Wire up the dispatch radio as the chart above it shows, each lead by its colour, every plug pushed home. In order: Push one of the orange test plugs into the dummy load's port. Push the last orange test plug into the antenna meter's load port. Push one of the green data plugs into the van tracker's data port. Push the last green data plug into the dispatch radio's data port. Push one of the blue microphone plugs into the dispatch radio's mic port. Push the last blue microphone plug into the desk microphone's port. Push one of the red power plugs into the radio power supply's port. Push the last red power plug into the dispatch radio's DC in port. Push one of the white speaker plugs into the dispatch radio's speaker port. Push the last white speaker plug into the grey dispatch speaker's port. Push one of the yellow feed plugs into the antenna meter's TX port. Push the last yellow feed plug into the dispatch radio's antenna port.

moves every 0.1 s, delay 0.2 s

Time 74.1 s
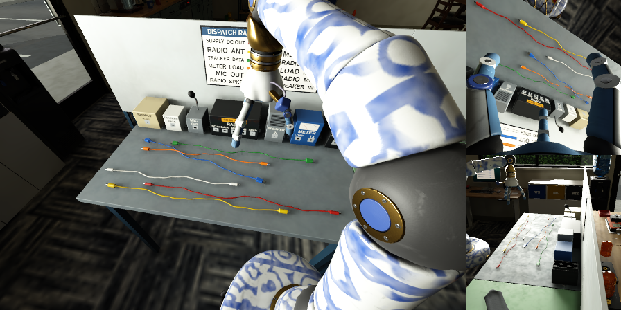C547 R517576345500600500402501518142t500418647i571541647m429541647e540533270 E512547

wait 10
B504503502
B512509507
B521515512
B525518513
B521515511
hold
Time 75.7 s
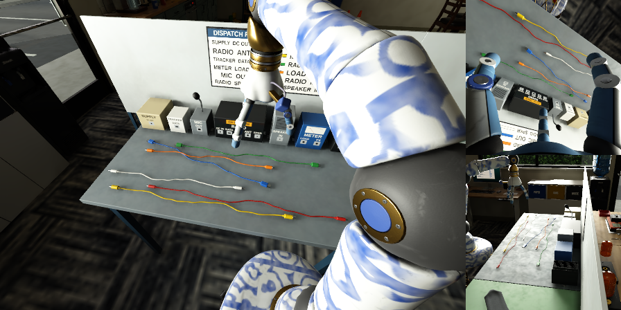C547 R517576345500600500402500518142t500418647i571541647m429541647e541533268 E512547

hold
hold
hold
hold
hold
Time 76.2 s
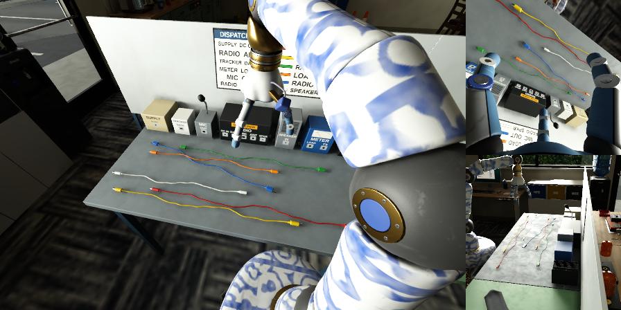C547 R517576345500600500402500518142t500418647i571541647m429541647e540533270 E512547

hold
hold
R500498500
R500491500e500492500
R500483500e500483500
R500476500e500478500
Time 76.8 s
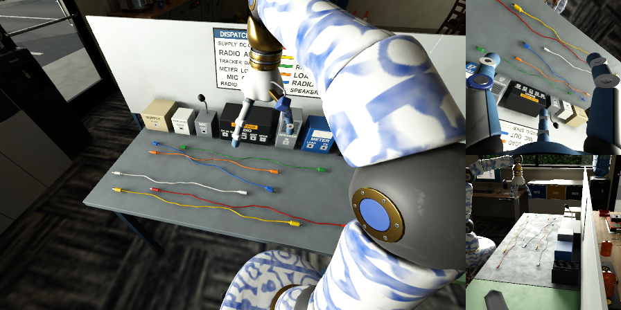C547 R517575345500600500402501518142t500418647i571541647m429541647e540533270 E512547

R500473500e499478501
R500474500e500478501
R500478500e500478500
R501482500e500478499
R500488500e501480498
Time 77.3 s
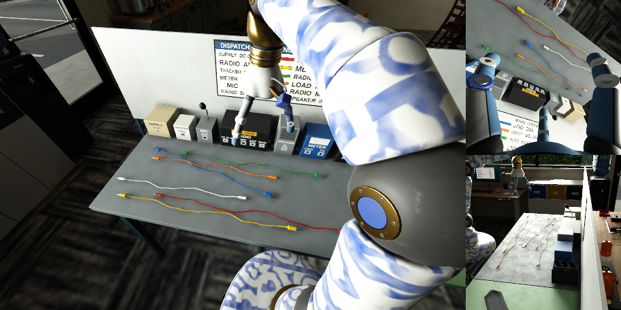C547 R517574345500600500402501518142t500418647i571541647m429541647e540533270 E512547

hold
hold
hold
hold
hold
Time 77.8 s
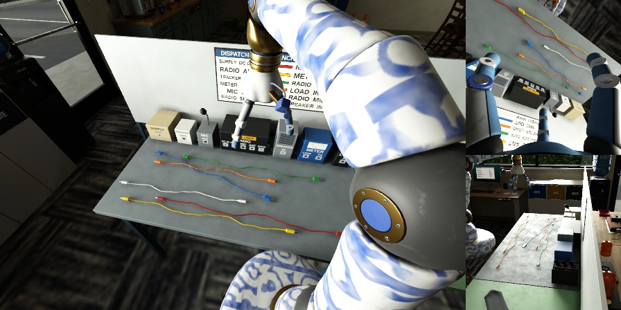C547 R517576345500600500402501518142t500418647i571541647m429541647e540533270 E512547

E493498
E471493
E442486
E421480
E420480
E443486
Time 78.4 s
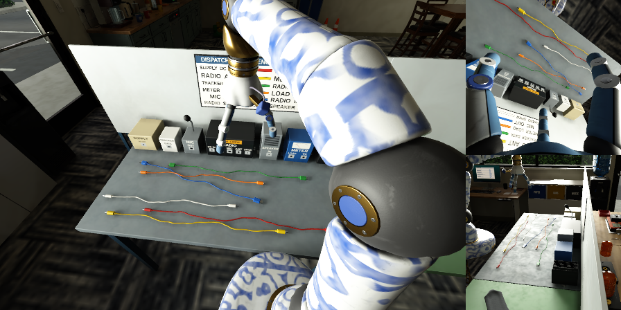C545 R502577345501600500400501505142t500418647i571541647m429541647e535534274 E504546

hold
hold
hold
hold
hold
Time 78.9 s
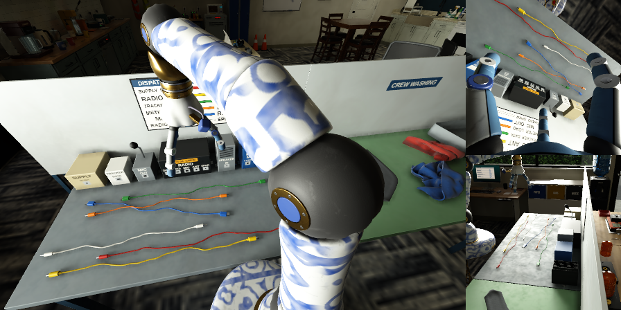C542 R474578341501600500402501481142t500418647i571541647m429541647e523535279 E490542

hold
R502509504500505500500t500502500i498499500m502499500
R504519508500510500500t500508500i493496500m507496500
R506532514500517500500t500512500i490494500m510494500
R508543518500522500500t500511500i491495500m509495500
R509551522500526500500t500508500i491495500m509495500
R510555524500528500500t500506500i491495500m509495500
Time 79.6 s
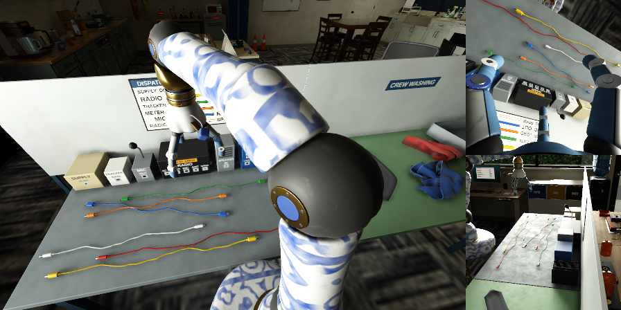C542 R475585344501600500400501494131t500426647i564537647m436537647e523535280 E490542

R510557524501529500500t500505500i491495500m509495500
R511557524501530500500t500505500i491495500m509495500
R511557524501530501500t500507500i491495500m509495500
R510557524501530501500t500508500i491494500m509494500
R511557524501530500500t500508499i490494499m510494499
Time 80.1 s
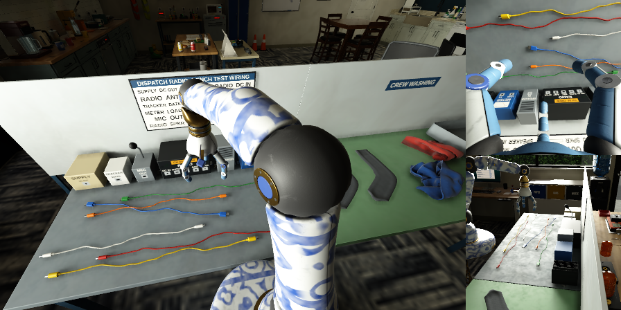C542 R480614356501600499410501543103t500437647i550529647m450529647e520537287 E490542

R510557524500529500500t500508500i490494496m510494496
R510558524500529501500t500508500i490494491m510494491e479519529
R510558524501529501500t500508500i489494487m511494487
R510556523501528500500t500510495i490494490m510495490
R509553521501526500500t500512491i490495494m510495494
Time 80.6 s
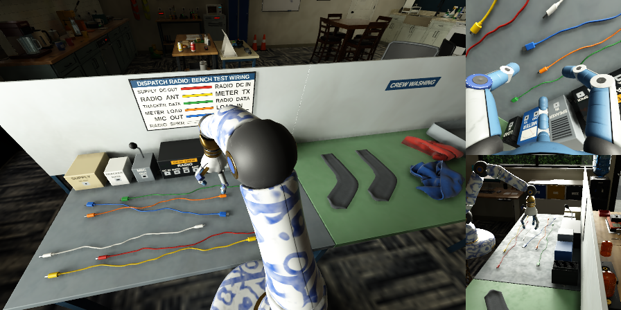C542 R485641367501600499440501580075t500448647i537521645m463521645e511545301 E490542

R507547517501520500500t500512488i497498498m503498498
R504539510501513501500t500512490i497498499m504498499
R502530505501506501500t500509495i497498500m503498500
R500522502t500507498
R499512500t500505499
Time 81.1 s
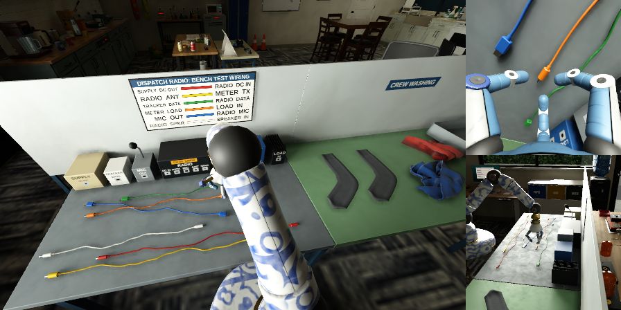C542 R490670377500600499481501598042t500468635i524514633m476514633e503557315 E490542

Rt500499500i492495495m508495495
Rt500493501i499500500m500499500
Rt500499500i501501501m499501501
Rt500504499
R498500500
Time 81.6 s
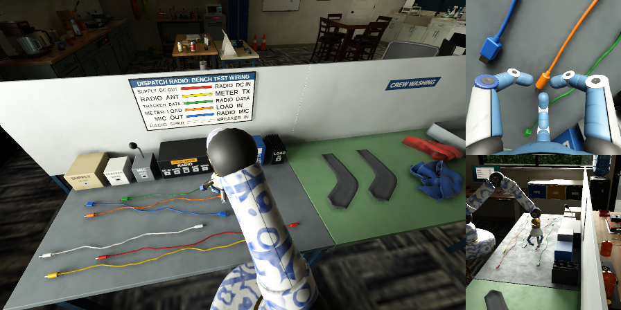C542 R490676378500600500483500598029t500472633i517510630m483510630e502560318 E490542

R495501501t500503500
R494501501
R494501501
R494501501
R494501501
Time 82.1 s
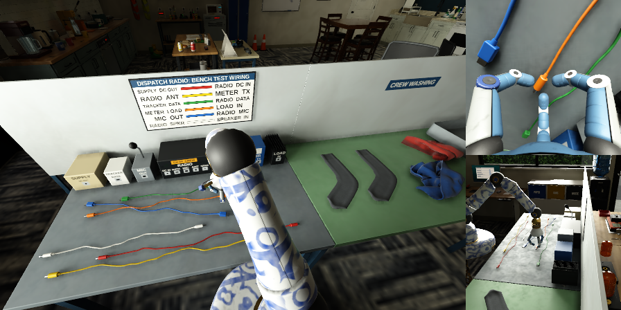C542 R488676378500600500483500598031t500476633i520512633m480512633e501560318 E490542

R495501501
R497503500
R499505500
R500506500
R500505500
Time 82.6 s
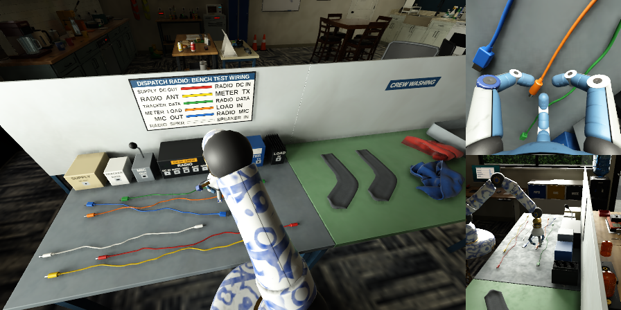C542 R486677378500600500483500598031t500476633i520512633m480512633e499561318 E490542

R500505500
R500506500
R500506500
R500506500
R501506500
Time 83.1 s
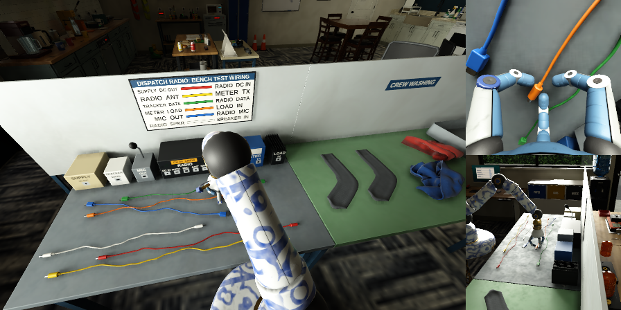C542 R486680378500600500483500598031t500476633i520512633m480512633e499563319 E490542

R500499500
R500499500m499500501
hold
hold
hold
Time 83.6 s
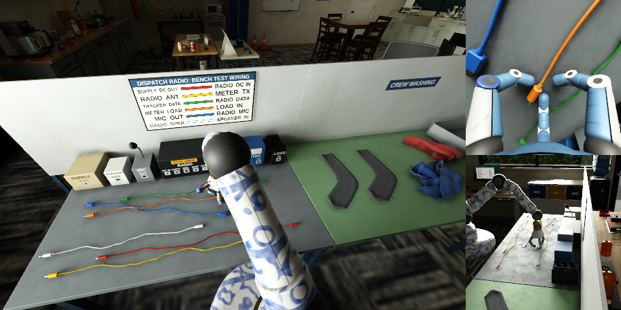C542 R486681378500600500483500598032t500476633i521512633m480512633e499563320 E490542

hold
Rt500503500i497498500m503498500
Rt500505500i496497500m504497500
Rt500505500i496497500
Rt500504500i495497500m504498500
Rt500503500i495498500m504498500
Rt500503500i495498500m504498500
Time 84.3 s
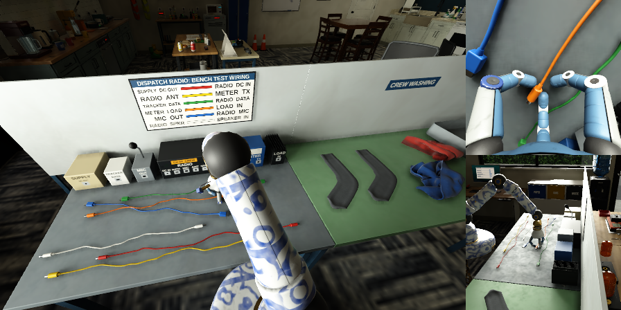C542 R486681378500600500483500598025t500479633i518510633m482510633e499563320 E490542

Rt500504500i495497500m504498500
Rt500499500i495497500m499500500
Ri495497500m499500500
R500500500i495497500
Ri495497500
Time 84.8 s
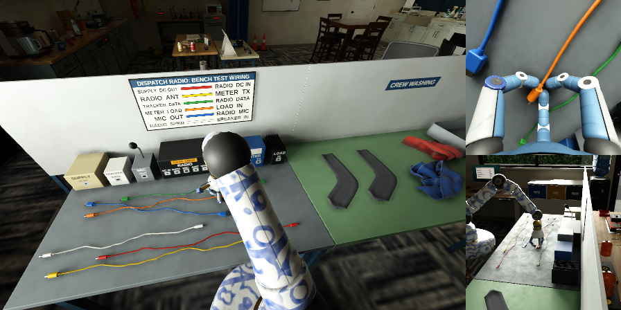C542 R486681379500600500483500598014t500484633i511507633m486508633e499563320 E490542

Rt500503499i498499498m503498498
Rt500506497i495497495m507496496
Rt500508496i493496493m510494494
Rt500506497i495497495m506496496
Rt500506497i494496495m506496496
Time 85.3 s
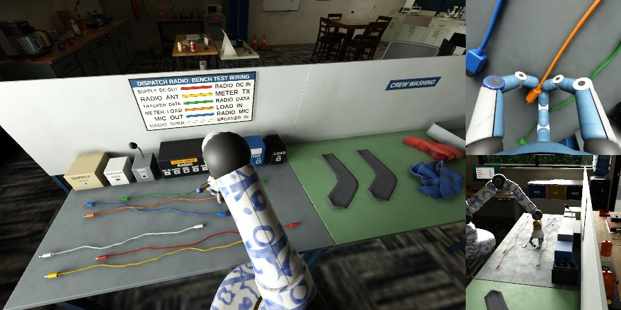C542 R486681378500600500483500598008t500484632i505503632m488507632e499563320 E490542

hold
Rt500506497
Rm506495496
Rt500506497i493495495
Rt500507497
Rm507495495
Rt500507496i492495494m507494495
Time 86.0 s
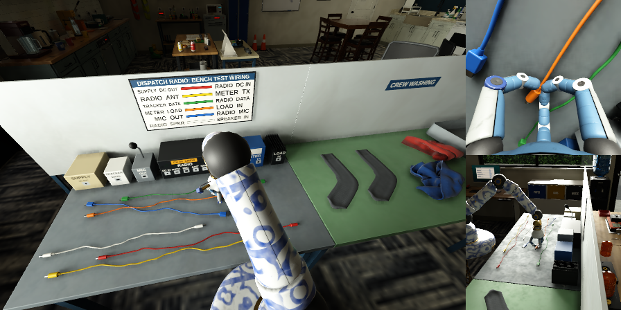C542 R486681378500600500483500598004t500485632i504503631m491507631e499563320 E490542

Rt500508496
Ri492494493m507494495
Rt500507496i493495494m505495496
Ri493495495
hold
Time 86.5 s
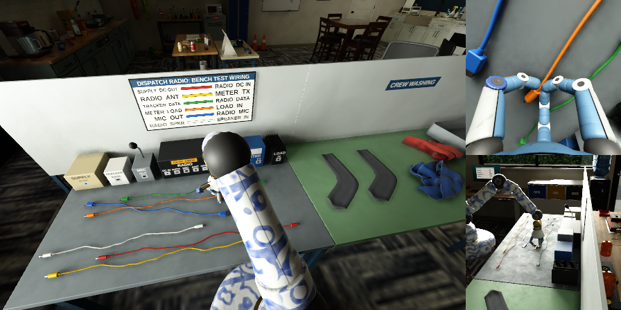C542 R486681378500600500483500598003t500486632i504503631m492507630e499563320 E490542

hold
R500490499m505495496
R501478500t500507496
R504466500
R510461502
R524464504
R539471507i492494493m506494495
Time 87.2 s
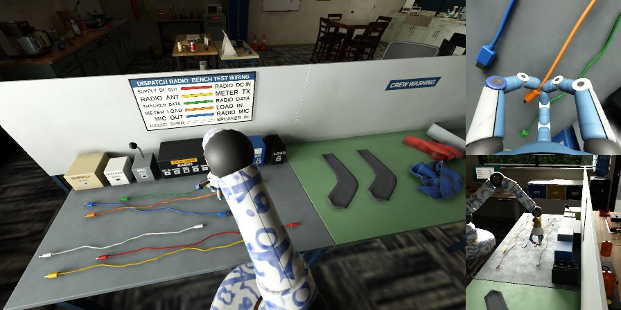C542 R486675378500600500483500598003t500486632i504503632m492507631e501559317 E490542

R550480508499500499500i493495494m505495496
R556485510
R558487510
R559487510
R559487510
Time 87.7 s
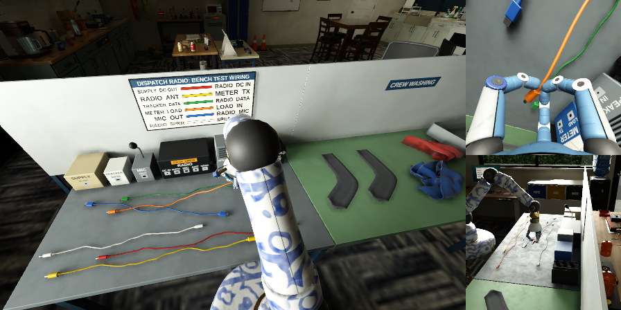C542 R503660382500600500483500598003t500486632i504503632m492507631e512552314 E490542

R559488510
R559488510
R559488510e520504508
R559487510
R559487510
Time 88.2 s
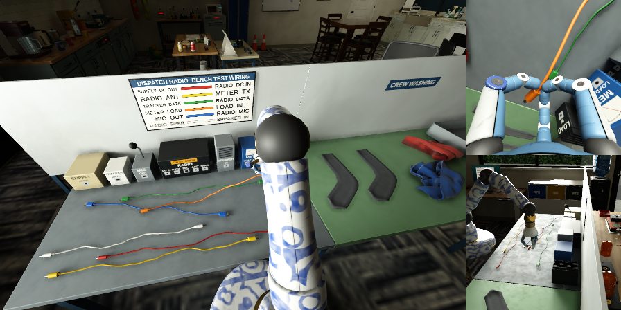C542 R534654387500600499483501598003t500486632i504503632m492507631e525552318 E490542

R560487510501501500500
R559488509501500500500
R555490509501498499500
R549493510501495499500
R537499510501489498500i492494494m506495496
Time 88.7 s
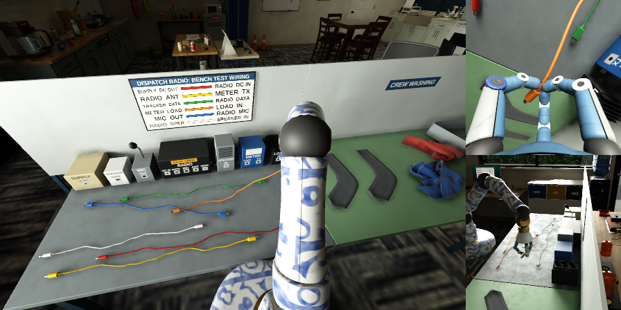C542 R567646394500600500483500599003t500486632i504503632m492507631e537556323 E490542

R523506510501482497500
R507513509502475497500
R496519509502469496500t500508495i491494492m507494494
R487522509502464496500t500509494i490493491m508493493
R482522509503461496500t500510494
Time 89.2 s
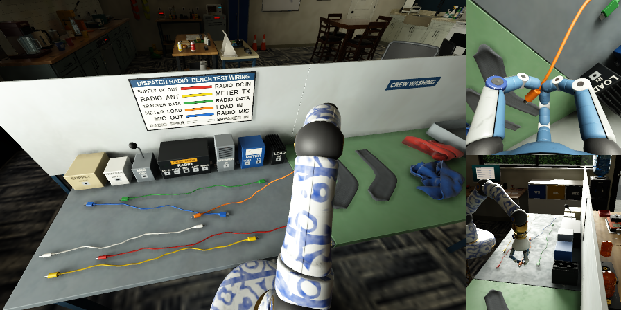C542 R584646398502600501464500593003t500486632i503503632m492507631e547562328 E490542

R481519509503460496500
R481516509504461496500m508493493
R480512509504461497500
R481508509504461498500e503497497
R482506509504462499500e505499498
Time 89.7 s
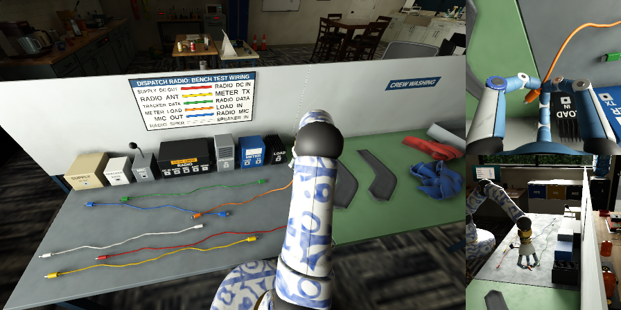C542 R577657403506600507414501550003t500486632i503503632m492507631e546562329 E490542

R483507510504464499500
R486508510504471499500
R490509509503479500500
R492511509502486500500
R495513509501491500500t500508496i491494493m507494495
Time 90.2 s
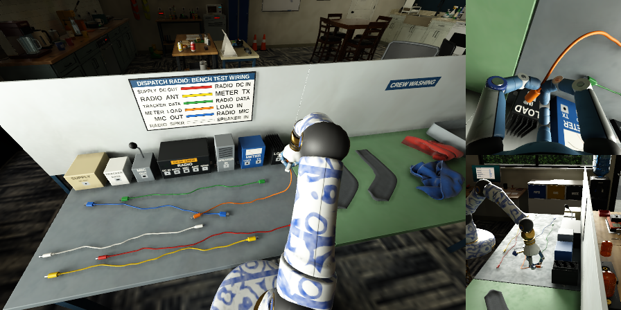C542 R567662408500599516401503485003t500486632i503503632m493507631e549562328 E490542

R496516511501495500500t500507496i493495494m505495496
R497519512
R498519511
R498516509
R499509506
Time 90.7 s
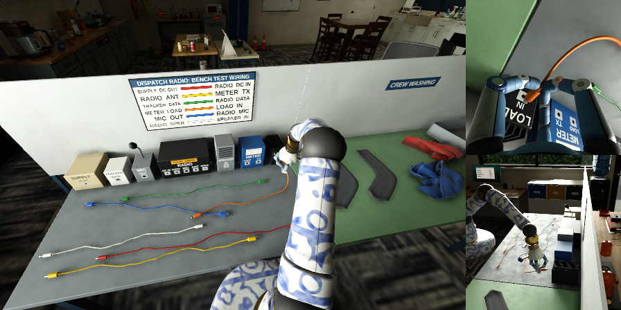C542 R563670414497598518406503466003t500486633i503503632m492507631e551569333 E490542

R500503502
hold
hold
R499500502
R499501504
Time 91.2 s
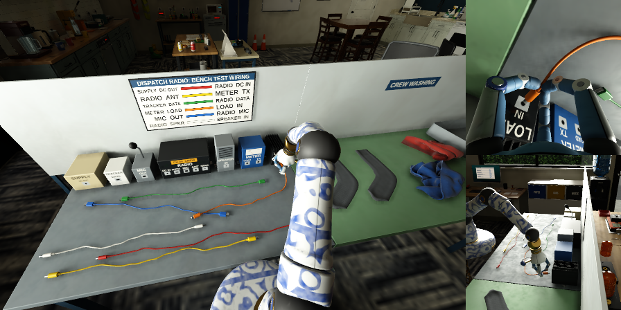C542 R563675417497598518406503466003t500486633i503503632m492507631e551573336 E490542

R499501504500499501500
hold
hold
hold
hold
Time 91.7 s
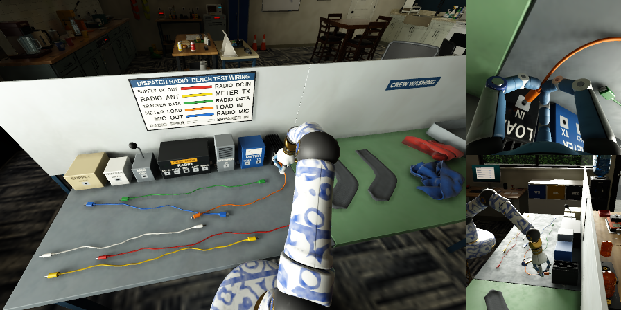C542 R562675418496598518406503465003t500486633i504503632m492507631e552574336 E490542

R500499501
R499499502500500499500
R498500503
R498501504
R499501504
R499501504
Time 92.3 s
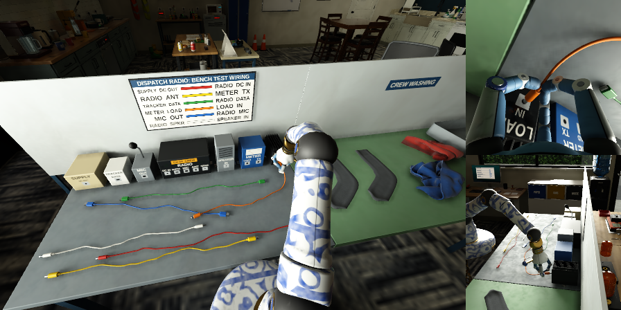C542 R562675419497598518406503465003t500486633i504503632m492507631e551574337 E490542

R499501504
R499500505
R499498504501500500500
R499497502i492494493m506494495
R499495502501500500500t500509495i491493492m507494494
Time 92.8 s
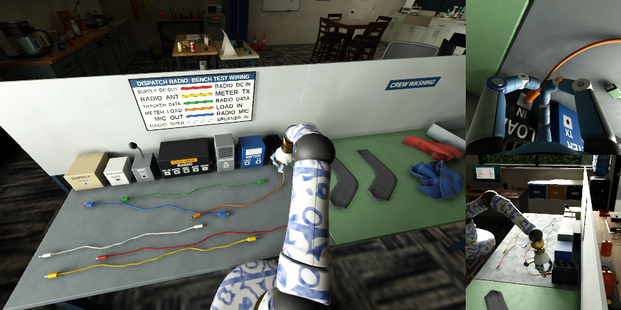C542 R561676421497598518406503465003t500486633i504503632m493507631e551576338 E490542

R500494503501500500500t500509494i490493491m508493493
R500494503t500510494i489492491
R500495503501500501500m508493493
R499497503
hold
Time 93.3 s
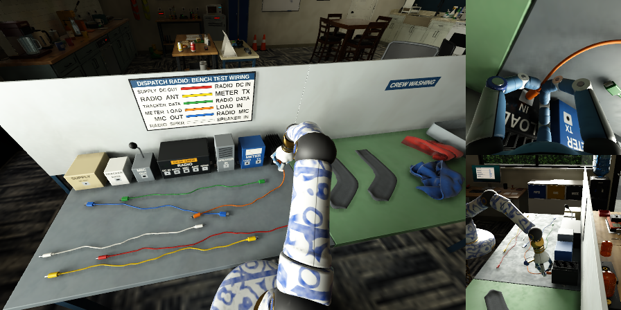C542 R561674421497598520406504465003t500486633i504503632m493506631e551575338 E490542

hold
R499499503502500500500t500513492i486491488m511491490
R498499502506500501500t500513491i485491487m512491489
R498499503508500501500i485490487
R497499505508500501500t500513491
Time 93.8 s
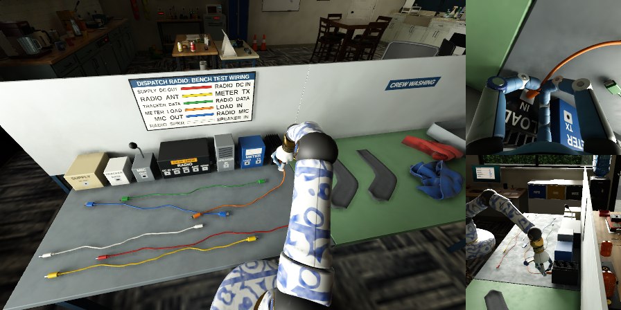C542 R561673422496597522406504466002t500486633i504503632m493506631e551575337 E490542

R497499507507500501500
R497498508505500501500
R498498508
R497498509
R496497511
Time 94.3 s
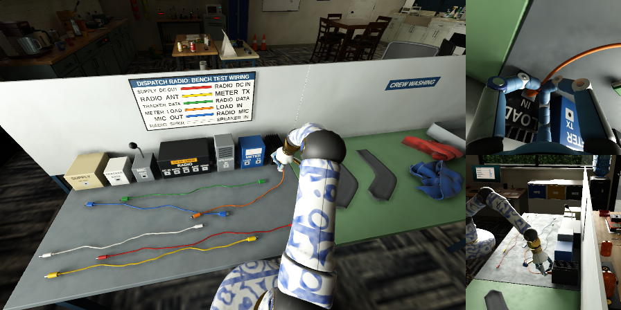C542 R561673423494594532406506467002t500486633i504503631m493506631e553571335 E490542

R496497513
R500501501500500500500
hold
Rm512491489
hold
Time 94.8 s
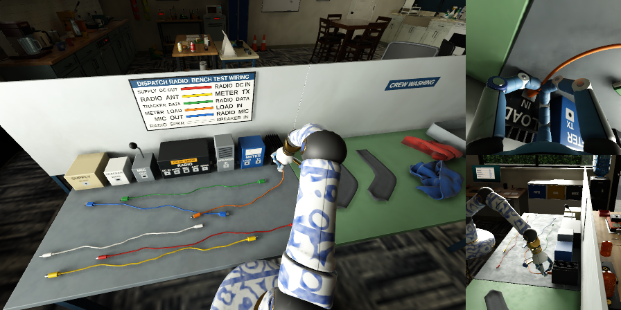C542 R561674423494594533406505467002t500486633i504503631m493506631e554571334 E490542

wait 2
R499500501i486491488m511491490
R499500500t500507494i494496493m505495494
Rt500498498i507503499m495501500
R500500499t500493500i514507501m489504502
R500499498t500493500i516508502m488505503
R500499498t500494501i514507503m487505503
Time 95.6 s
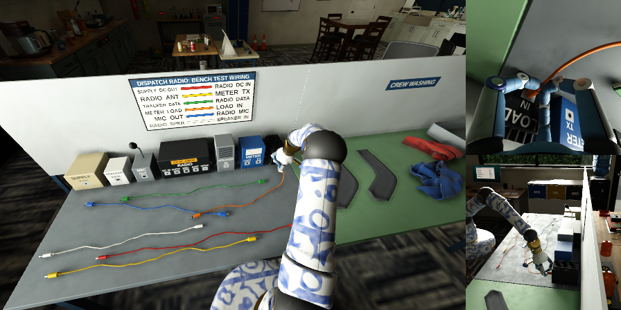C542 R561674423494594532406505467005t500485632i505504630m493506630e554571334 E490542

R500499497t500498500i505503501m491503502
R500499495m494502501
R500498495t500501500i498499500
R499496495m502499500
R499490494m504498499
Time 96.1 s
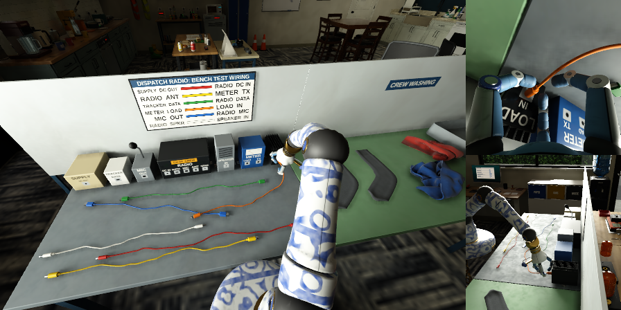C542 R561674421494594532406505467030t500478633i519511633m478512633e554570333 E490542

R500484492t500497500i502501500m501500499
R501483487
R501483481m499501500
R498481473499497499500
R491480466498493499500
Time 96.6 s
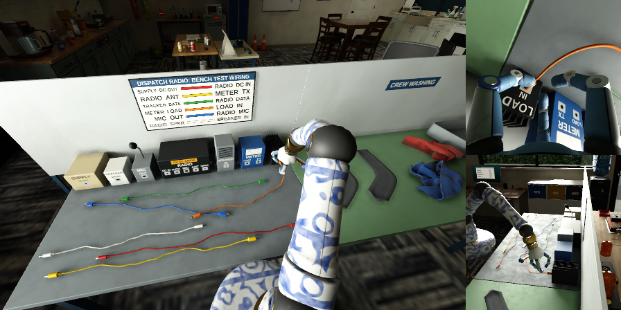C542 R561667416494594532406505467031t500476633i520511633m479512632e554565329 E490542

R476483464497486498500
R460488466496479498500
R449493469495474497500
R444495471494472497500
R442496472494471497500
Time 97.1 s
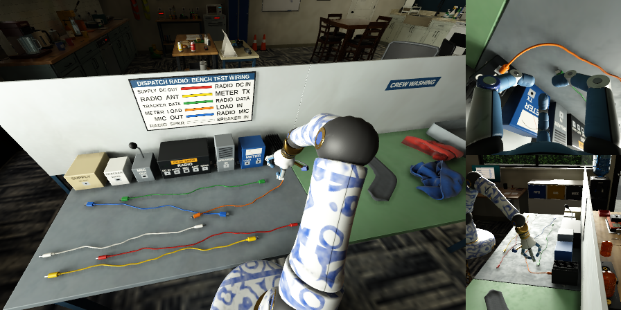C542 R550659399490596527416507446031t500476633i520512633m479512633e552552317 E490542

R441496472494471497500
R441498471495472497500
R442499471496472496500e479495497
R443503471496472496500e478497499
R442506472497472496500
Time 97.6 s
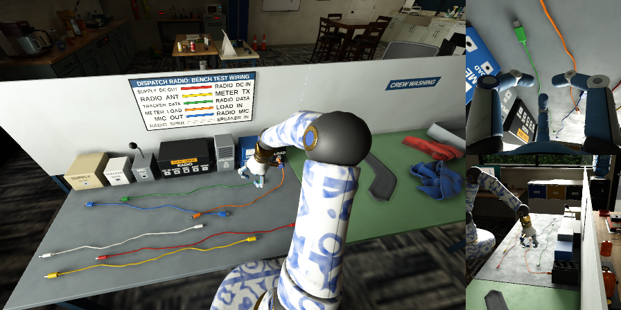C542 R523657385486598514449505414031t500476633i520512633m479512633e544547312 E490542

R443509472498473495500
R443510472498473495500
R442511471499473495500
R443512472499473495500
R445513472499474495500
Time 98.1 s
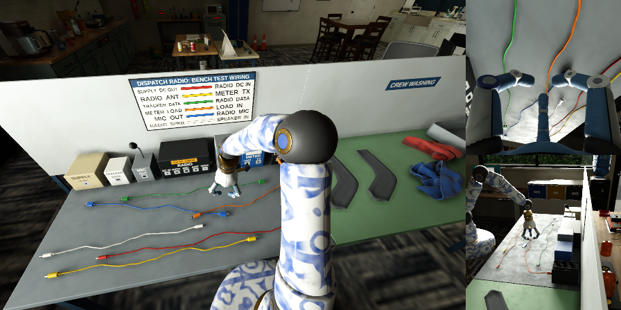C542 R490661368492600503502503400031t500476633i520512633m479512633e532547313 E490542

R450514474499476495500
R461516480499481497500
R474519487500487498500
R487521494
R496520498500498500500
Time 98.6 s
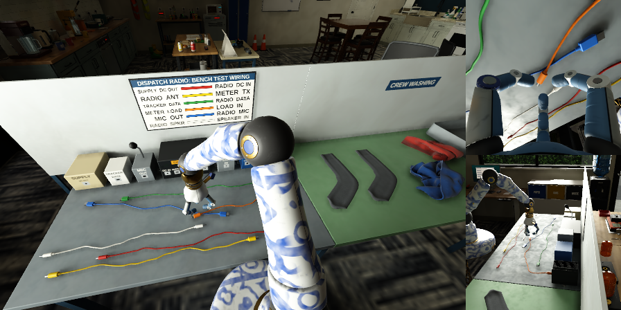C542 R466669354500600499542499409031t500476633i520512633m479512633e517553317 E490542

R501512500
hold
hold
hold
R500500500
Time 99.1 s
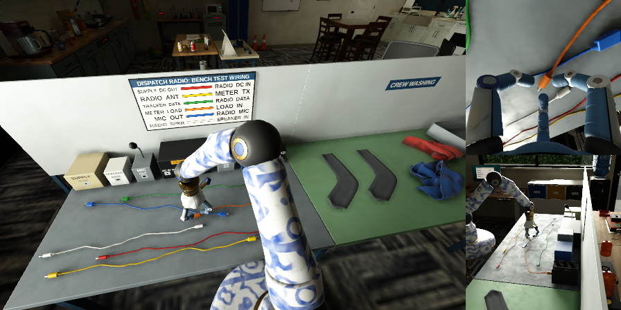C542 R464676353501600500546499411031t500476633i520512633m479512633e513557320 E490542

R498500498
R497501496
R496501495
R497501496
R497501496
R496501496
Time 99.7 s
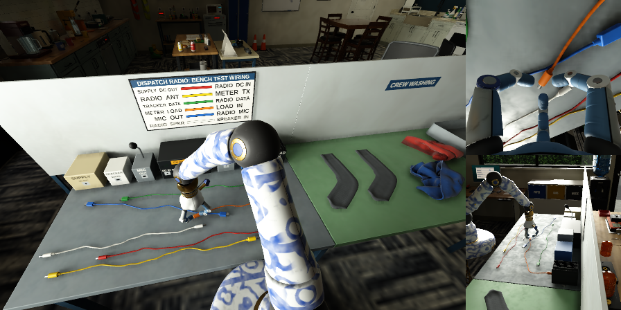C542 R463676352501600500546499411031t500476633i520512633m479512633e512557320 E490542

R496501495
R496501495500501501500
R496501496
R496501496
R498503497
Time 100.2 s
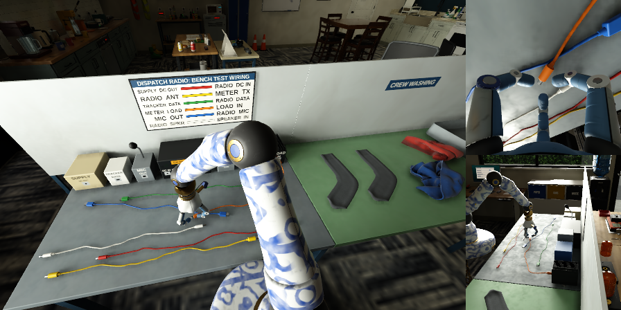C542 R461677350500600500545500411031t500476633i520512633m479512633e511557320 E490542

R500505499
R501506500
R500506500
R500506500
R500505500
